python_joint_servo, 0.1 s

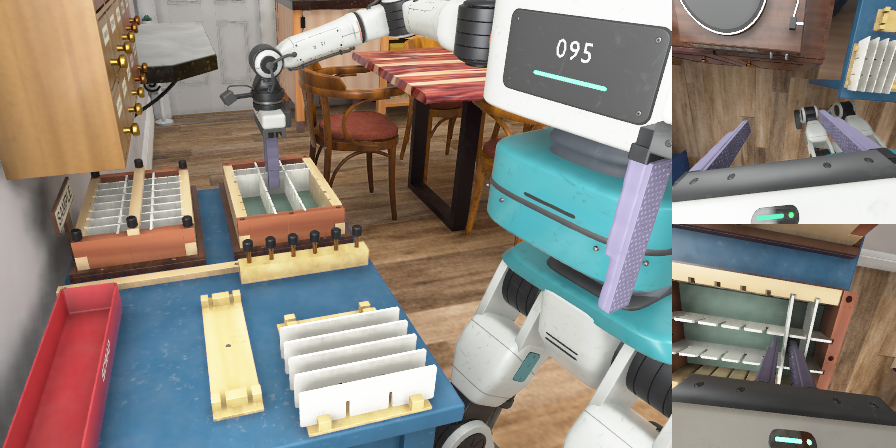R joints 91 105 -107 93 -91 74 1, 265 -624 793, 0 0 -100, -22 -97 0, 18. L joints 109 69 -81 124 112 -108 59, 330 290 1029, 0 0 -100, 0 -100 0, 128. Torso joints 318. Base. Camera 676 406 1263, -43 -77 -47, -87 49 0
right.servo_j([1.584, 1.835, -1.866, 1.628, -1.594, 1.290, 0.023])
right.gripper.move(0.018)
left.servo_j([1.910, 1.208, -1.412, 2.173, 1.955, -1.885, 1.037])
left.gripper.move(0.128)
torso.move(0.318)
base.move(0.000, 0.000, 0.000)

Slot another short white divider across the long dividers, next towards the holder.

right.servo_j([1.588, 1.850, -1.818, 1.643, -1.595, 1.341, 0.024])
left.servo_j([1.910, 1.209, -1.412, 2.173, 1.955, -1.885, 1.036])
